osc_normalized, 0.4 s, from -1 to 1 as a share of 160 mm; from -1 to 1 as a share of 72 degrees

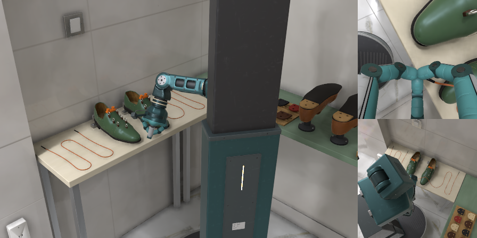R 234 259 35, 30 19 -94, 91 -35 22, 1, tips 0 -8 136, 7 4 137, -8 5 137. Base. Camera -1230 386 934, 86 -14 -49, -17 -99 -1

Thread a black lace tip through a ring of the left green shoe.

[0.124, -0.093, -0.100, -0.178, 0.019, 0.445, 1.00, 0.000, 0.000, 0.000, 0.000, 0.000, 0.000, 0.000, 0.000, 0.000, 0.000, 0.000, 0.000]
